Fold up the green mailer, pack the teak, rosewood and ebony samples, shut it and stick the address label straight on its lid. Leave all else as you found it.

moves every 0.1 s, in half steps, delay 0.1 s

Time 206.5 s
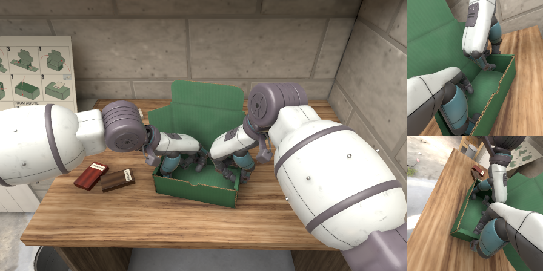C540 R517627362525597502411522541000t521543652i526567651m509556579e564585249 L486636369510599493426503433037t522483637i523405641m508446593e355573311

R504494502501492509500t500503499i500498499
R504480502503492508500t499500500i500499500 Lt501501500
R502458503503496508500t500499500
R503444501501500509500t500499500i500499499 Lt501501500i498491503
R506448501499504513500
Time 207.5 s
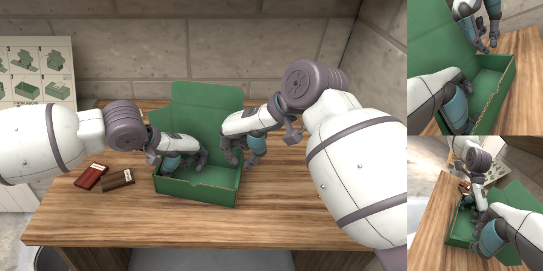C540 R518612361501600501416501554006t521538653i524574654m509554585e566585245 L486636369510599493426502433037t523483637i523405641m508446593e356573311

R507508503492532521500i499504501 Li498490503
R506508501492532521500 Lt501503501
R508506502495532522500
R510506501495532522500
R510508501492532521500t501504499i501497499m500500499
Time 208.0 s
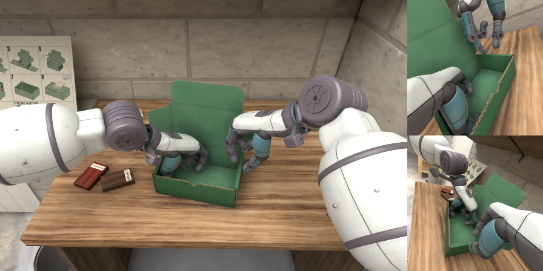C540 R518612361483599498434490574008t521538653i523578655m509554593e564590239 L486636369509599492426502433037t523482637i523404641m508446593e356573311

R508508502492532521500t500501500i500499500m499500500
R508508502492532521500t500502500i500499500 Lt501504500
R507506500495532522500t500504499i500496499m500500498
R507506500495530522500t500499500i500501500m500500501 Lt500505501
R507508500492530521500t500502500i500498500m500501500 Lt500505501
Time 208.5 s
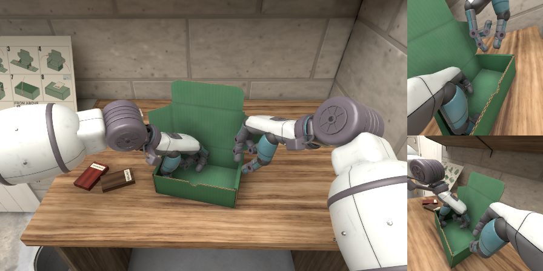C540 R519612360461592500463484591002t521542652i524575654m508554591e561597229 L486636369509599493426502433037t523483637i523404640m508446593e356573311

R507508500492532521500t500498501i500503501m500500502
R506510501492532521500t500500501i500501500
R504508500494532520500t500504499i500496499m500500498 Lt500506500i498490503
R507506500494532520500t500499500i500499500m500501500
R506508498493532523500t500501499m500501500e462530467 Lt500507500
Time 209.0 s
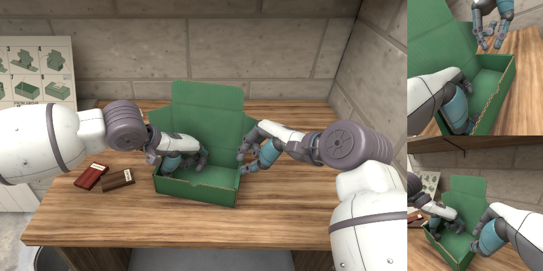C540 R520612360446583508494486599001t521543653i524574654m508554592e555603221 L486636369509599493426502433037t523483637i523405640m508446593e356573311

R504508500493532523500t500504499i500498499m500500498 Lt500509501
R503510501494532520500t500499500i500502500m500499501 Li498489503
R502510499493530519500t500501500i500499500m500499500 Lt500510502
R502514499495526518500t501504499i501496499m500500497 Lt500507501
R498518501495522515500t501510497i501490497m500499496 Lt501511502i498489504
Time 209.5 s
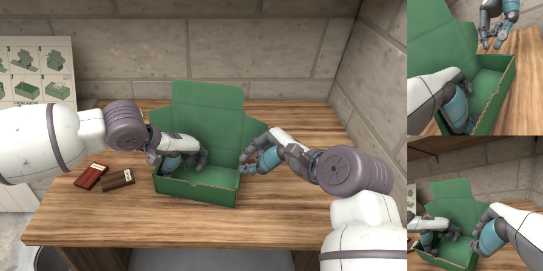C540 R520612360434573521523493597000t522544652i524573654m508554591e545610213 L486636369509599492426502433038t523484637i523405640m508446593e356573312

R495524503t501508498m500500496 Lt501507501
R492530505t500504499i500497499m500500496 Lt501511502i498488504
R496534505t500498501i500502501m500500496 Lt501507501
R499536503t498490503i499508503m500500503 Lt501511501
R498546504t496487504m500500504 Lt501507500
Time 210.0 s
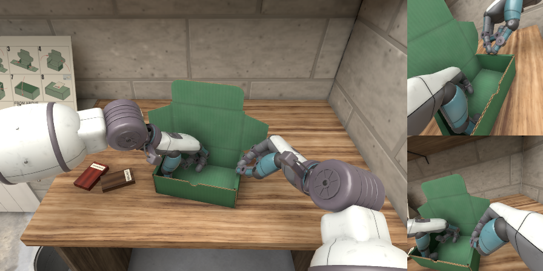C540 R520616359433570524528494596000t527551650i525570653m509554586e541611211 L486636369509599492426501433038t523484637i523404641m508446593e356572312

R494552506497500499500t493485504 Lt501511501
R492552505t491484504i498508503m500501504 Lt501507500
R489550505t487482504i497509503m500500504 Lt502511501
Rt485481504i497510503 Lt502507500
Rt483479504i496512503m500500501 Lt502511501
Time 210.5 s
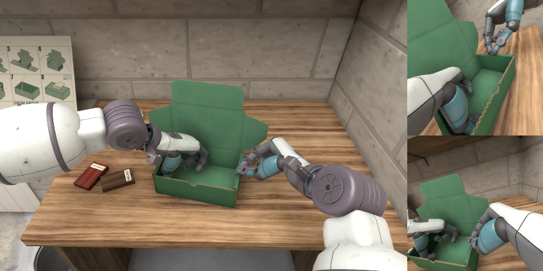C540 R521617360432569526529492595000t530549651i525569653m509554593e541611211 L486636369509599492426501433038t523484637i523404641m508446593e357572312

Rt481477503i496513503 Lt502508500
Rt480476503i496515503 Lt502512501
R489548505t479474503i496516503 L499534498t502508500
R490530504t477473503i496517504 L499520503495502508500
R493510504t475471503i495518504 L504504507495504508500e508486516
R502488499t474469502i495518504 L516490506497506507500e517482520
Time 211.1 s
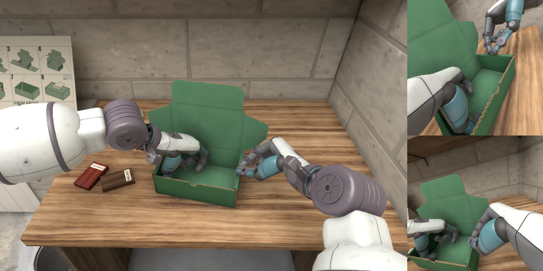C540 R520616359432569525529493596000t528548652i524572654m509554593e541612211 L485636369508599491425500434039t523484638i523404641m508446593e356572313

R514474489t475471501 L531482504t503506500e528484518
R538466466t479477499i500495499 L546484497i498491501
R556462446501500494500t498498500i502489498 L554488487i499498499
R554476435500504486500t514514501i501492498e529486441 L547500477t499492501i501505498
R542492435501506476500t518519500i501495498e519492436 L536506470498500501500t498490501i502509497
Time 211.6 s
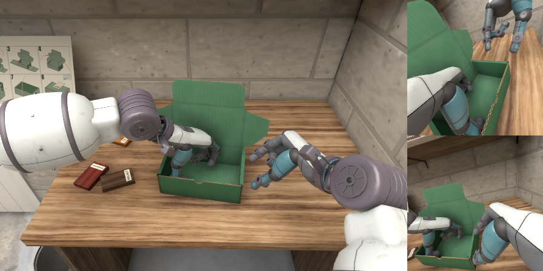C540 R529607352436572525529493595026t504521654i523579656m509554593e549609203 L495631369506599490423498436051t525491638i521393644m508446593e365571316

R532500439502508470500t514512499i500502499 L516508469t498490501i502509498
R528502444502508470500 L500510467
R517506463500504481500 L492512465i500503499
R506506484 L494510464
L497510476
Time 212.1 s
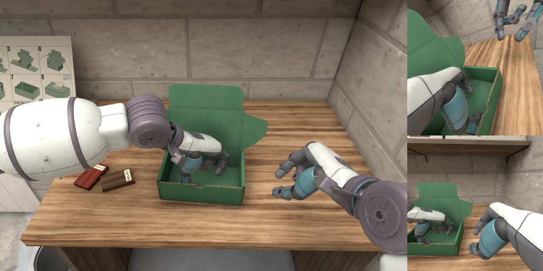C540 R537606340454583530532484593011t521536653i523580655m509554593e551608192 L497631361506599491424498436034t523479639i523404641m508446593e364573314

Lt500501500
hold
hold
R499508498
hold
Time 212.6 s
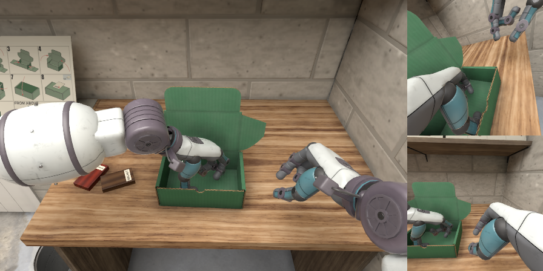C540 R537606340453583530532485593011t521536653i523580655m509554593e551608192 L497632359506599490424498436034t523479639i523404640m508446593e364573314

R499508498 L500508496
R500508496 L497508492
R498508494 L496508490
R497506495
R498506497 L498506497
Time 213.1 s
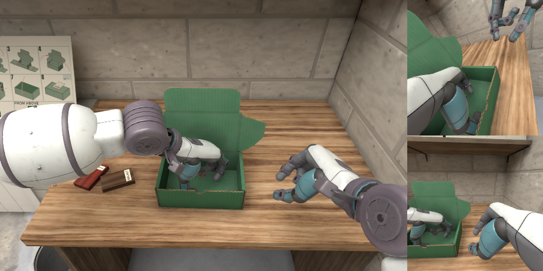C540 R537607339453583529532485594011t521536653i523580655m509554593e551608191 L497632358506599490424498436034t523479639i523404640m508446593e363573314

hold
hold
L482464509
L461424518
L445402518e447446517
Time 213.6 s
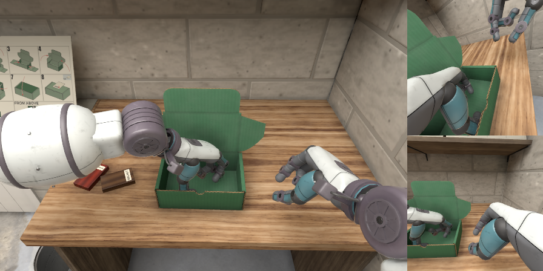C540 R537607339453583529532485594011t521536653i523580655m509554593e551608191 L495627359505599490424498436034t523480639i523404640m508446593e359570315

L437414502e441448512
L425428486
L412448470
L403462460
L407468458
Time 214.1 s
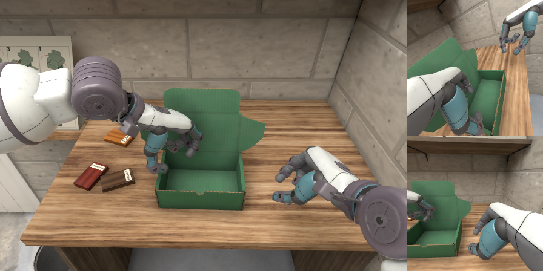C540 R537607339453583529532485594011t521536653i523580655m509554593e551608191 L476608357506599491424498435034t523480639i523404640m508446592e339560312

L441482471
L478496488
hold
hold
hold
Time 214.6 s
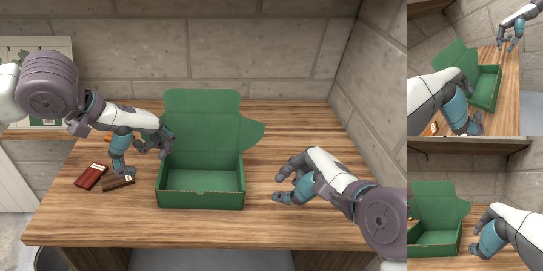C540 R537607339453583529532485594011t521536653i523580655m509554593e551608191 L466605352506599490424498436034t523480639i523404640m508446592e332557309

hold
L497498499
L498496501
L499496503
hold
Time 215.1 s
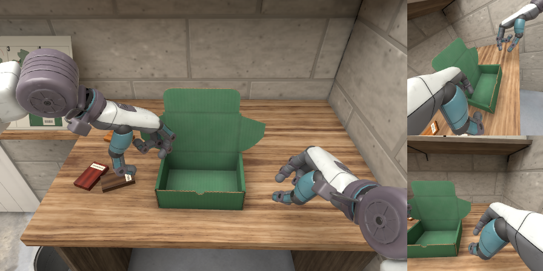C540 R536607339453583529532485594011t521536653i523580655m509554593e551608191 L465604352506599490424498436034t523480639i523404640m508446592e332557309

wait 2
Lt500501501i500499502m500500501
Lt501505505i500492508m500499512
Lt502517512i502480513m498485539
Lt500526512i504473510m498459554
Lt498526507i506480505m498435545
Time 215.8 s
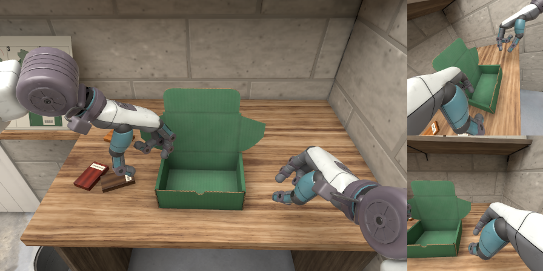C540 R536607339453583529532485594011t521536653i523580655m509554593e551608191 L465604352505599490424498436058t525492649i524388652m507440622e332557309

R500500500 Lt499515501i505491501m500445521
Lt498507499i503496499m500471504
Lt499503499m500484499
Lm500491500
hold
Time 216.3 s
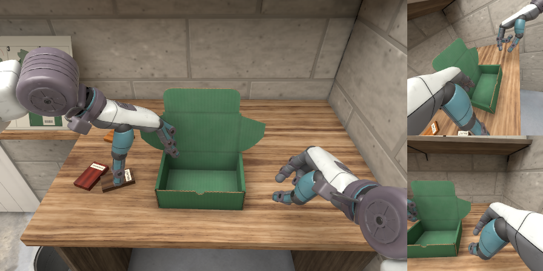C540 R536607339453583529532485594011t521536653i523580655m509554593e551608191 L465604352505599490424498436119t522513652i530375655m506373654e332557309

hold
hold
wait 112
L489502502501496502500t500498501i500497499m500502500
L479502504501490502500t500495501i500498499
L473502503501488502500i500499499m500505500
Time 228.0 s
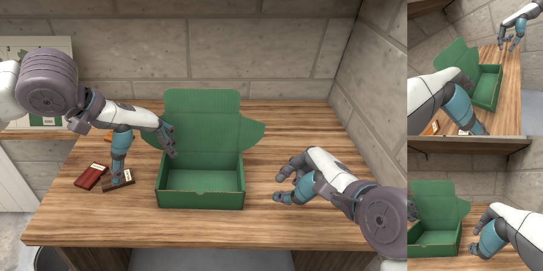C540 R537607339453583529532485594011t521536653i523580655m509554593e551608191 L463604353505599490426497433117t522512652i530377656m506371655e330557308

L476502503503488501500t500493502m500501500
L476504503504488502500t499497500i500495498m500501500
L476504503502488503500t499497500i500497498m500503500
L476504503502488503500t500497499m500505500
L475504506501488502500t500497500i501499498m500505500e483492492
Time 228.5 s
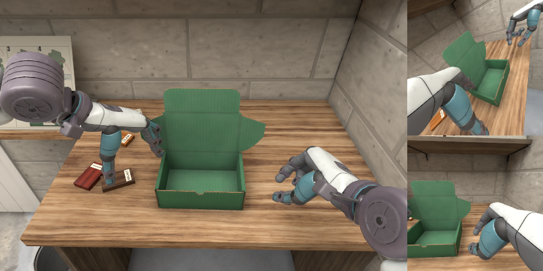C540 R536607339453583529532485594011t521536653i523580655m509554593e551608191 L458605353504600493433498426107t521505653i529381657m506375654e327557306

L474504504503488501500t500497500i501501498m500505500
L474502504504488502500t500496500i500504498m500505500
L476504503502488503500t500496500i500501499m500505500
L476504503502486503500t500495500i500503500m500505500
L476504503502486503500t500496500i500505500m500505500
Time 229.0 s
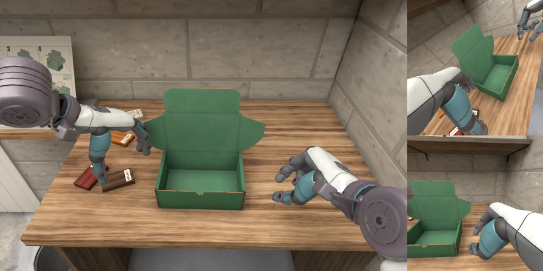C540 R536607339453583529532485594011t521536653i523580655m509554593e551608191 L450606355503600496443498418094t521499653i530384655m506384654e322556303

L476504503501488502500t500496500i500503500m500501500
L475502506503488501500t500486501i500508501m500504500
L475502506504488502500t500498500i500502500m500503500
L478502507502488503500t500498500i500504500m500505500
L479502508502488503500t500500499i500502499m500505500
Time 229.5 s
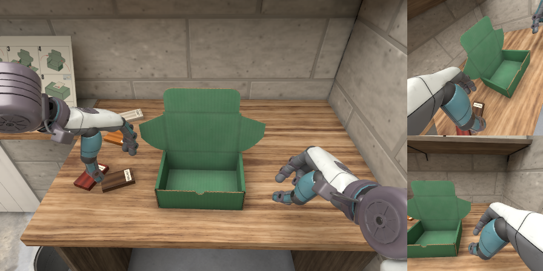C540 R536607339453583529532485594011t521536653i523580655m509554593e551608191 L444607356502600498452499412081t521491654i530391655m506390654e319556300

L480504510502488503500t500497500i500504500m500505500
L480504510502488503500t500496500i500504500m500505500
L481504512502488503500t500496500i500505500m500505500
L481504519504488502500i500502500m500501500
L471508547t500489500i500507500m500503500
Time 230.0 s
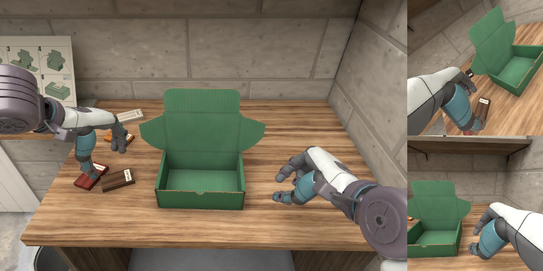C540 R536607339453583529532485594011t521536653i523580655m509554593e551608191 L439607360500600500462500407069t522486653i530397655m506397655e318556299

L458510576500498500500t500499500i500502500e489478505
L456510599t500495500i500504500m500504500e496476512
L465510605t500504500i500498500m500501500e508486516
L471510606e517494520
L472508605t500504500e519494523
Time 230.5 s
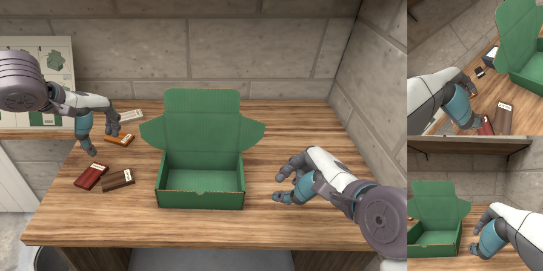C540 R536607339453583529532485594011t521536653i523580655m509554593e551608191 L429610384500600499463499407063t522483653i530400655m506399655e319552302

L470508605e523496525
L471512604e528498525
L477530598e534506523
L484542583
L492536548
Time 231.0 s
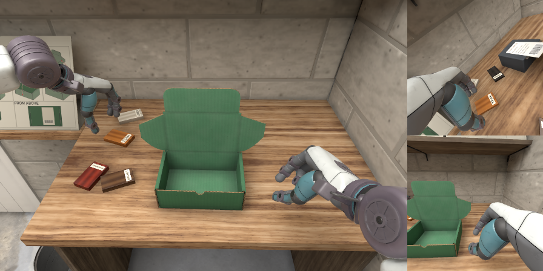C540 R536607339453583529532485594011t521536653i523580655m509554593e551608191 L423616409500600499463499407066t521485653i530399655m506399655e327553309

hold
L500498500
hold
hold
hold
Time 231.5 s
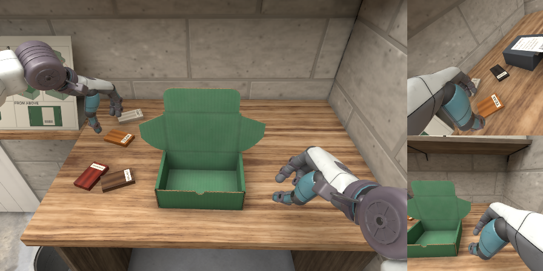C540 R536607339453583529532485594011t521536653i523580655m509554593e551608191 L423618411500600500463500407066t521485653i530399655m506399655e328553309

L502502503
hold
L503500501
hold
hold
hold
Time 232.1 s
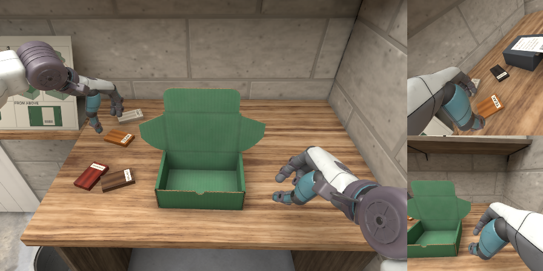C540 R536607339453583529532485594011t521536653i523580655m509554593e551608191 L423618412500600500463500407066t521485653i530399655m506399655e329554309

L516530495
L530556491
L530566488
L518548495
L506536498
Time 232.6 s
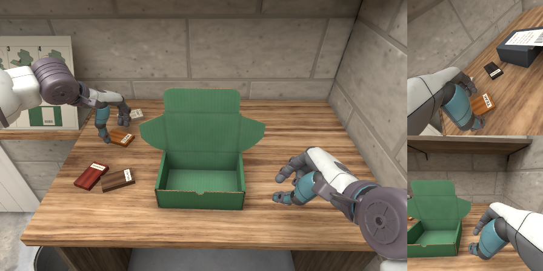C540 R537607339453583529532485594011t521536653i523580655m509554593e551608191 L428629410500600500463500407066t521485653i530399655m506399655e333559309

L502534496
L499520498
hold
L500502500
Lt500498500i500502500m500502500
Lt500497500m500501500
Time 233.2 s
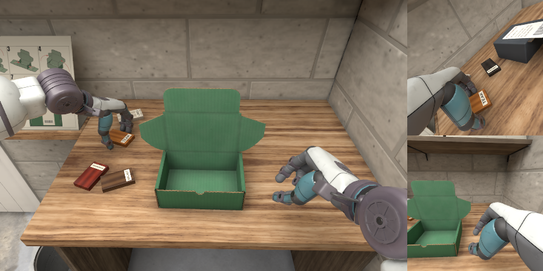C540 R536607339453583529532485594011t521536653i523580655m509554593e551608191 L428633410500600500463500407064t522484653i530399655m506400654e334561308

Lt500492500i500505500m500502500
Lt500488499i500507499m500503499
Lt501487498i500509499m500505499
Lt501487498i500509499m500506499
Lm500506500
Lt500497500i500504500m500503500
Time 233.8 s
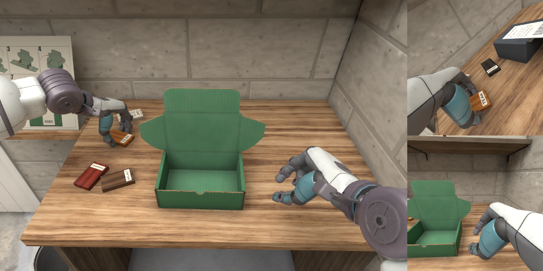C540 R536607339453583529532485594011t521536653i523580655m509554593e551608191 L428633410500600500463500407046t522473652i530407654m506406654e334561308

Lt500496500i500504500
Lt500491499i500507500m500503500
Lt500489498i500508499
Lt501487497i500509498m500505499
Lt501487498i500510498
Lt501484497i500512498m500507499
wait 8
L500456496e487478506
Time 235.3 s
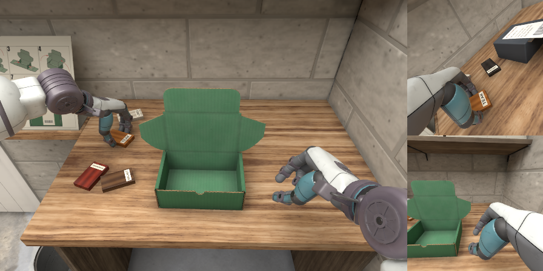C540 R536607339453583529532485594011t521536653i523580655m509554593e551608191 L428633410500600500463500407045t522473653i530408654m506407654e334561308

L499412491e475460509
L500384478e467454504
L503402453498502501500e463464495
L507430436498514501500e459470488
L511456429500526500500e459474484
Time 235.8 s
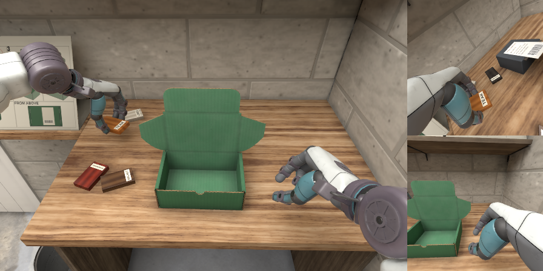C540 R536607339453583529532485594011t521536653i523580655m509554593e551608191 L429612403500600501462500408045t522473653i530408654m506407655e325552308

L515480419499534498500
L518490413497538499500
L519496407497540499500
L521496406497542499500
L521498406499542498500
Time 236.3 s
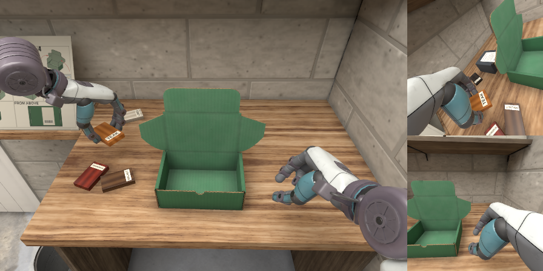C540 R536607339453583529532485594011t521536653i523580655m509554593e551608191 L433608381500600501435500424045t522473653i530408654m506407655e316548302

L523498409499540498500
L532498416497540499500e491488496
L547498425497538499500e506494510
L574496441497534499500
L597498455497530499500
